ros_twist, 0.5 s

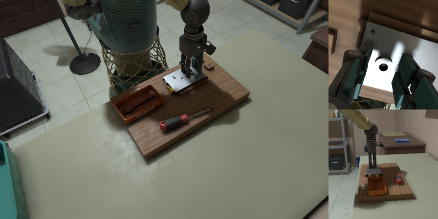R 637 104 80, 1 0 -100, 17 -99 0, 38. Base. Camera 1142 -181 640, -54 17 -82, 38 92 -6

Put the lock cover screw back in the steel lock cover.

twist: {linear: {x: 0.002, y: 0.108, z: 0.043}, angular: {x: 0.00, y: 0.00, z: 0.00}}
gripper: {position: 0.038}
cmd_vel: {linear: {x: 0.000, y: 0.000}, angular: {z: 0.000}}
